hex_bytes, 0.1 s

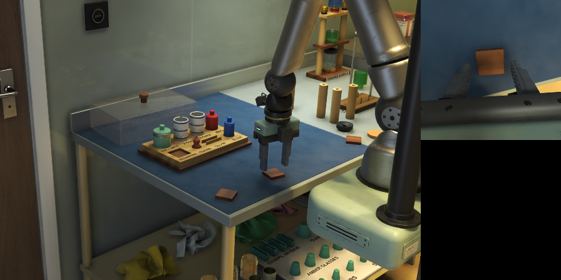R 184 702 1522, 0 100 0, 87 0 50, 57. Camera 738, 1 39 92, 100 -3 0

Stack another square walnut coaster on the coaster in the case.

8008008008008008007B7
